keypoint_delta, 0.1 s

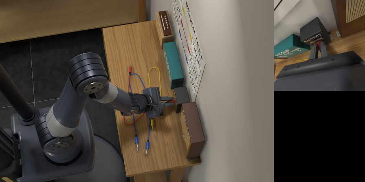R 98 1485 618, 72 63 30, 16 27 -95, 11. Camera 1538, -2 91 41, 100 2 0

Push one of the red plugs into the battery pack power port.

R499499499503504490500498511
